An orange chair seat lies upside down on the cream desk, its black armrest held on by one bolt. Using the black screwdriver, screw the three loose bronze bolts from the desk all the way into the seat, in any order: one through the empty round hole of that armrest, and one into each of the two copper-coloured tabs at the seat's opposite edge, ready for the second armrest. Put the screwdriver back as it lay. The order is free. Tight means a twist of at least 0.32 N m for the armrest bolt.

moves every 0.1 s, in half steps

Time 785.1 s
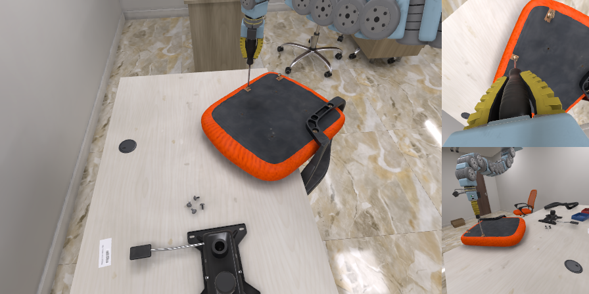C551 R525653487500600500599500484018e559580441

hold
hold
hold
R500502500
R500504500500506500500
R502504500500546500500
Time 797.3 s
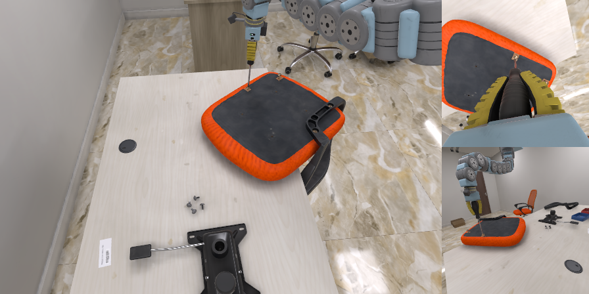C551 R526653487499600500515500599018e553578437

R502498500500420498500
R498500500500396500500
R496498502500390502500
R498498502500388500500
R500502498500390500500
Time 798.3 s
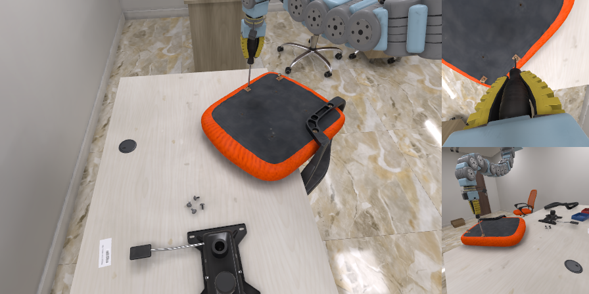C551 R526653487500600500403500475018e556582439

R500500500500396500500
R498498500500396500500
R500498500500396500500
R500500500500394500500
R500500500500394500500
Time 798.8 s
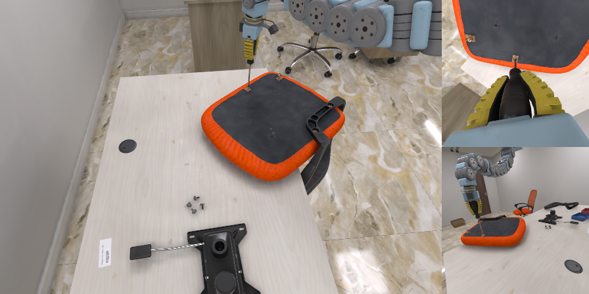C551 R526653487500600500470500405018e557582440

R500498502500394500500
R498500500500394500500
R500500500502394500500
R500500500502392500500
R500502502500392500500
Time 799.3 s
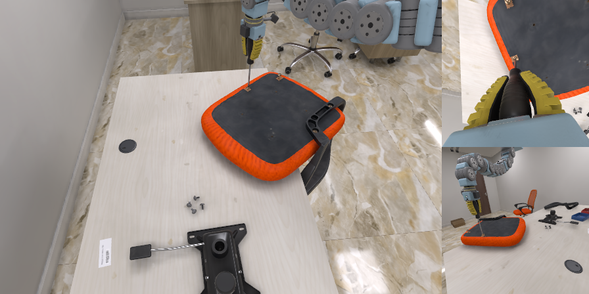C551 R526652487500600500558500419018e558581441

R498500500500390500500
R500500500500400500500
R500500500500442502500
R500500500500482502500
hold
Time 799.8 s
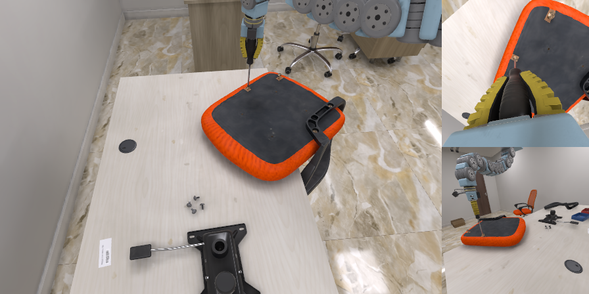C551 R525653488500600500599500484018e559579441

hold
hold
R500502500
R500502498500500500500
R500504498
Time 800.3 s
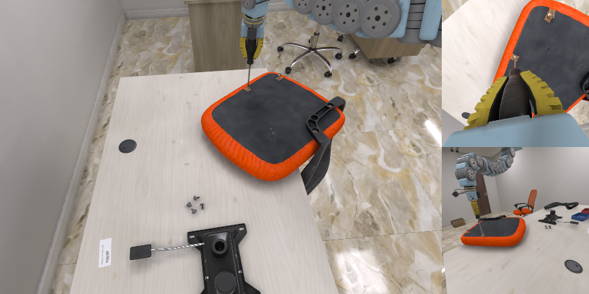C551 R525653487500600500599501484018e559580441

hold
hold
hold
R500502498
hold
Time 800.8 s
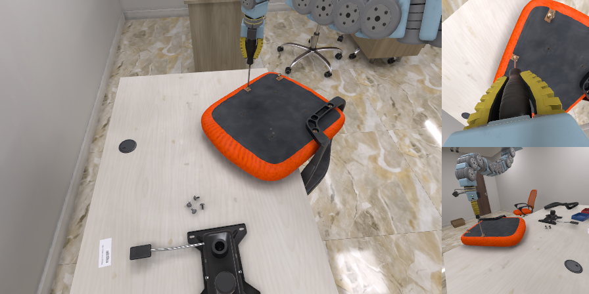C551 R525653487500600501599500484018e559580441

hold
hold
R500504498
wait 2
R500502498
hold
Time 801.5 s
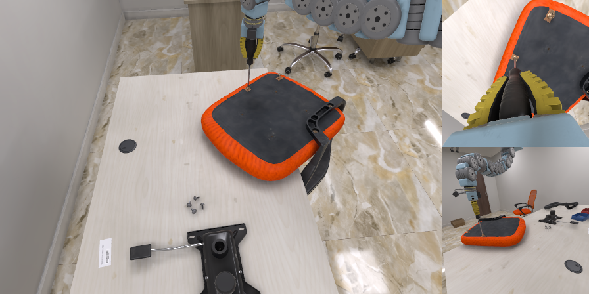C551 R525653487500600501599500484018e559580441

hold
hold
hold
R500504498
hold
hold
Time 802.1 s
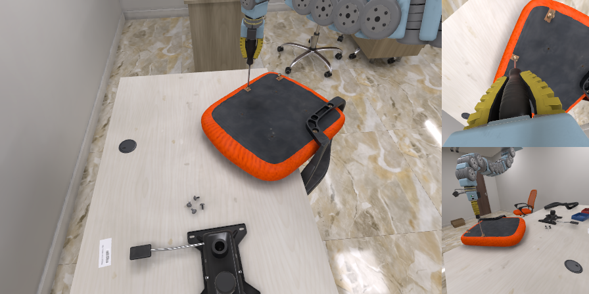C551 R525653487500600501599500484018e559580441

R500502498
R500502500
hold
hold
R502502498
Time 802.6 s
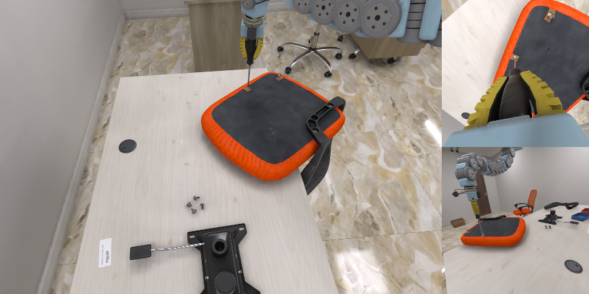C551 R525653487500600500599500484018e559579442

R500504498500502500500
R500504498498514500500
R500504500498520500500
R502504498500490500500e498508498
R500504498500460500500
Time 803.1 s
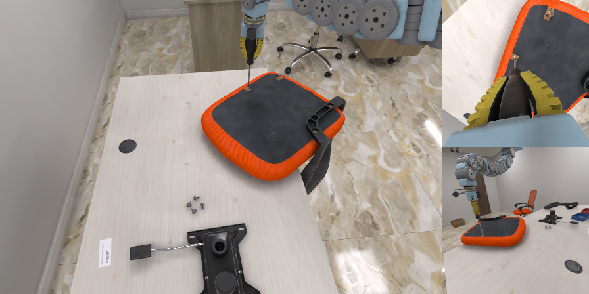C551 R525653487499600500599501486018e559580441

R500504498500478500500
R500504498500510500500
R500504498500516500500
hold
hold
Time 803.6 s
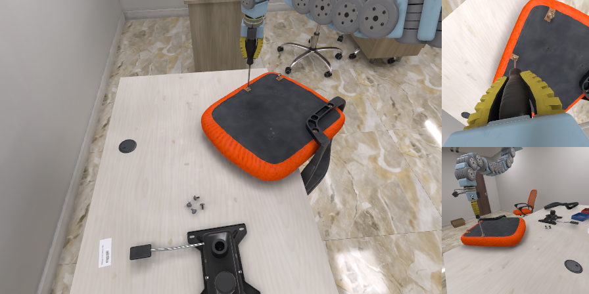C551 R525653487500600499599500484018e559579442

hold
R500500498
R500498498
R498498500
hold
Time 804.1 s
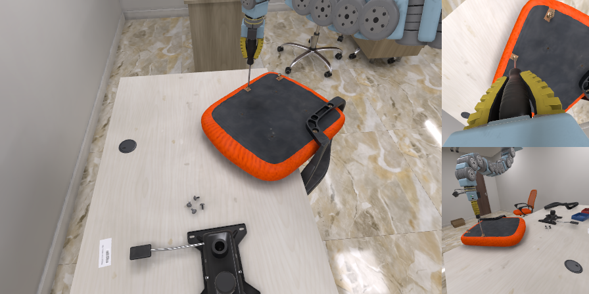C551 R525653487500600500599500484018e559580441

R498500502
hold
hold
R500500500
hold
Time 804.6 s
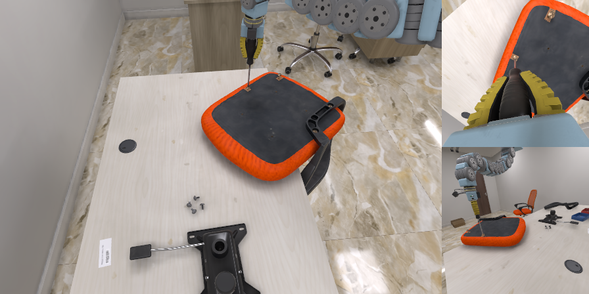C551 R525653487500600500599500484018e559579442

hold
hold
R500502500
R500504500500502500500
R500502500500514500500
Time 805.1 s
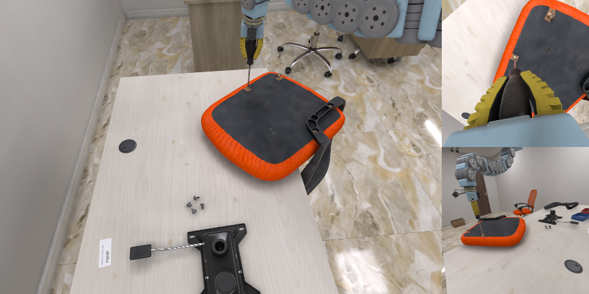C551 R525653487500600500598500482018e559579442

R500500500500520500500
R500500500500490500500
R500500500500460500500
R500498502500478500500
R500498500500512500500
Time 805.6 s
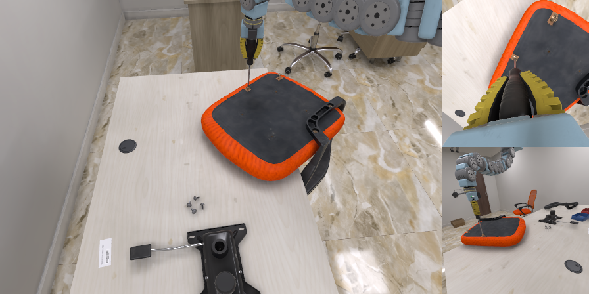C551 R525653487500600500599500490018e559578442

R500500500500516502500
R500500500502506500500
R500500500
hold
hold
hold
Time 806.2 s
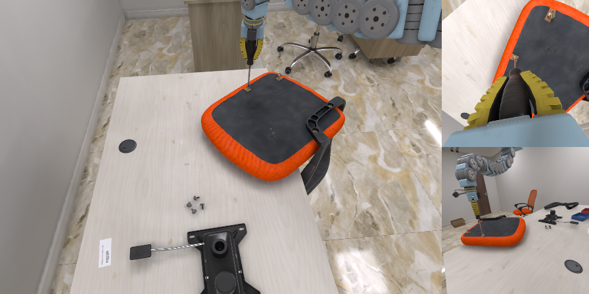C551 R525653487500600500599500484018e559580442

R500498502
hold
R500498502
hold
R500498502
hold
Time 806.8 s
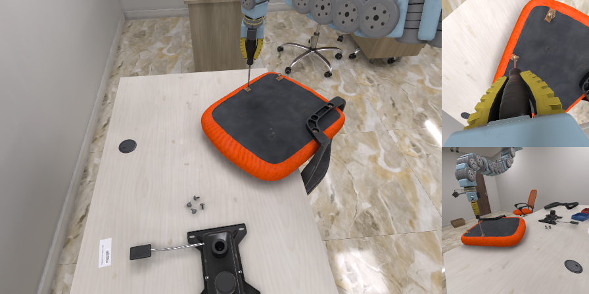C551 R525653487500600500599500484018e559579442

R500500502
R500504502
R500504502502524500500
R500502500502570500500
R502502500502600500500
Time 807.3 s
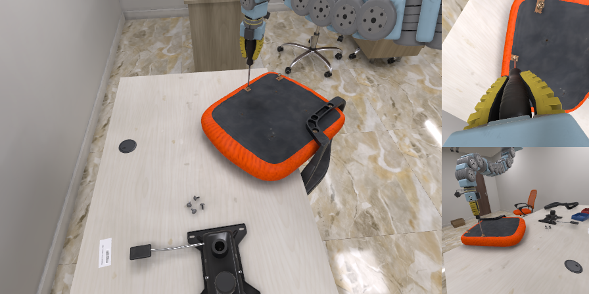C551 R525654487500600500592500461018e558580442

R502504500502608500500
R500504502500610498500
R502502500500610498500
R504502500502608500500
R502504500500608498500
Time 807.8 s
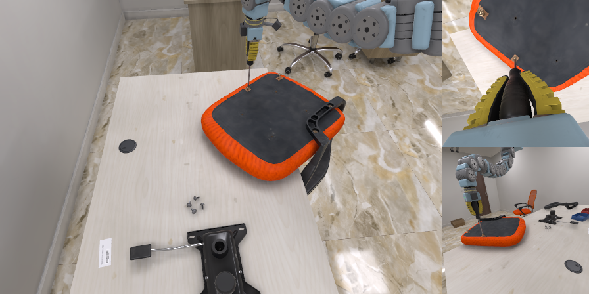C551 R525654487499600500502500400018e558583440

R502504500500602498500
R504502498502574500500
R502502498502548498500
R502502502498538498500
R502502500500536498500
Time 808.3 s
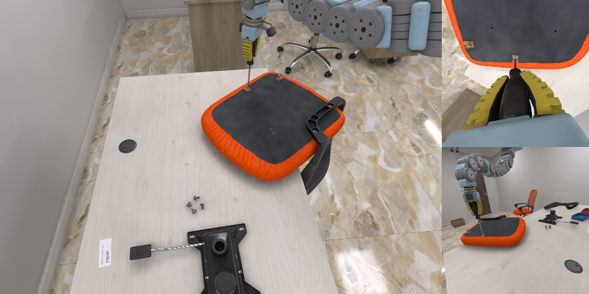C551 R526654488499600500446500416018e557582440

R502502498500536498500
R502502500500538498500
R502502500500560500500
R502502498500590500500
R500502500500582498500
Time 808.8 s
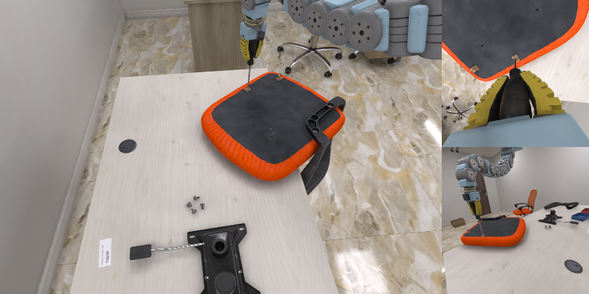C551 R526654487499600500408500461018e557583439

R500502500500556498500
R502502498500540500500
R502502498500536500500
R502502500500536498500
R502502500500536498500
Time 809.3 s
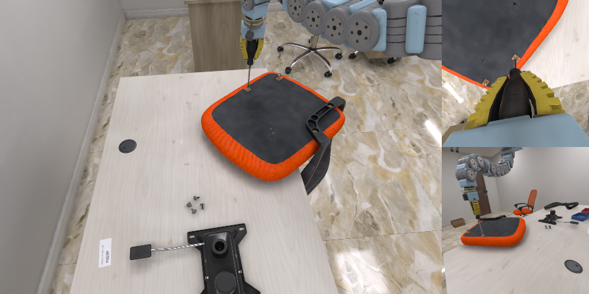C551 R525654487500600500400500496018e556583439

R502502500500550500500
R502502500500580500500
R500502498500588498500
R500502498500568498500
R502502500500546500500
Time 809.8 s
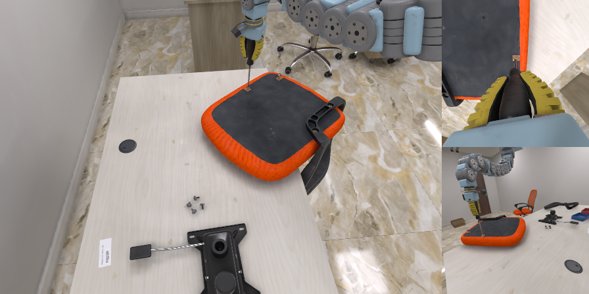C551 R525654487500600500420500559018e555582439

R502502500500538500500e492490499
R502502500500536500500
R500502498500536498500
R500502498500544500500
R500502500500572498500
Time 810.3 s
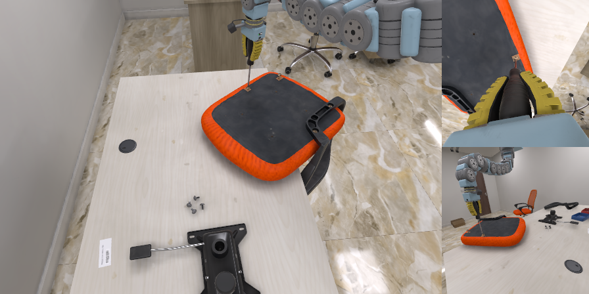C551 R526654487500600500451500587018e554580438

R500502500500592498500
R500502498500574500500
R502502498502546500500
R500502498500536500500
R500502500500534500500
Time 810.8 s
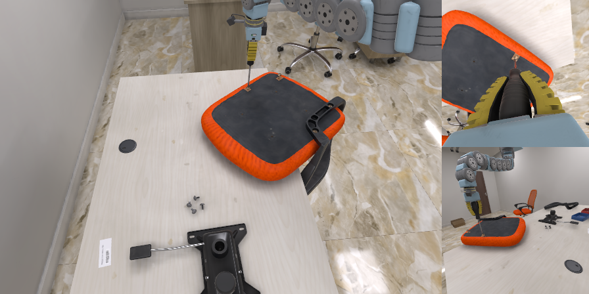C551 R526654488499600500502500600018e551575438

R500502498502532498500
R500502498502532498500
R502502500500528500500
R502502500500514500500
hold
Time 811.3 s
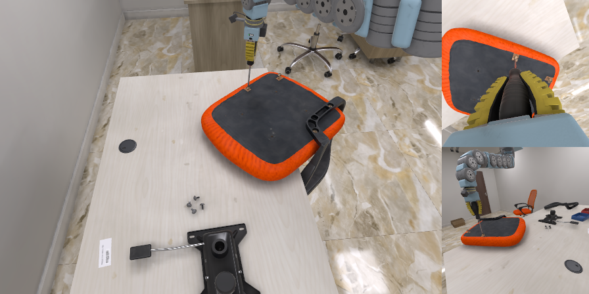C551 R526654487499600500527500596018e549570438

hold
hold
R500498500500486498500
R500494500500476498500
R502492500500482500500
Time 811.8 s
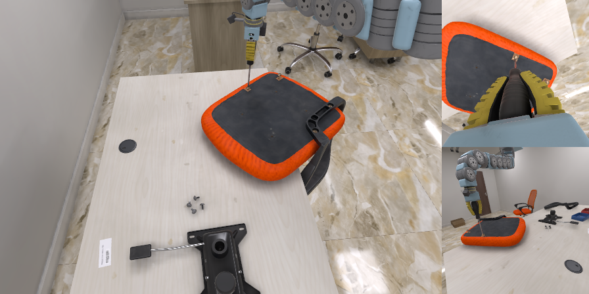C551 R526653487500600500517500599018e549571438

R502494500500486500500
R500496502500454500500
R498498502500414500500
R500500500500396500500
R498500500500390500500
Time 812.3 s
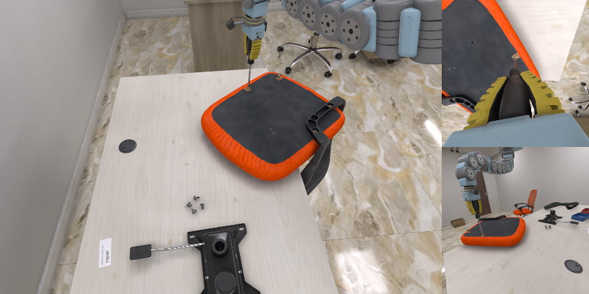C551 R526652487500600501452500588018e553578438

R498500500498388500500
R496498502500390500500
R498498502500390500500
R502502500500390500500
R500500500498392500500
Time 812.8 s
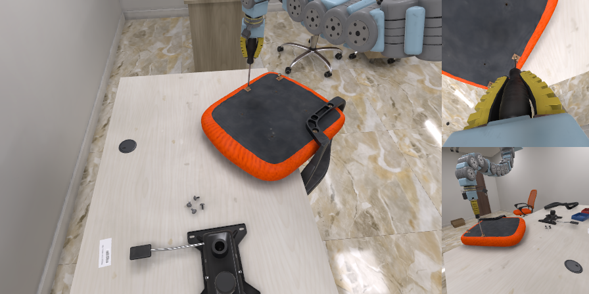C551 R526652487500600501400500500018e556582439

R500500498498394500500
R498498500500394500500
R502502500500394500500
R500500502500396500500
R500500500500396500500
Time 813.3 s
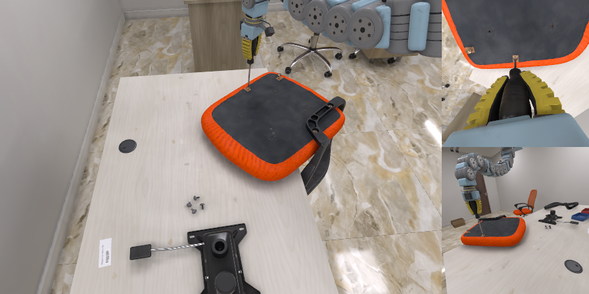C551 R526652488500600500439500421018e557582440

R498498500500394500500
R500500500500394500500
R500498500500394500500
R502500500500394500500
R498500500500394500500
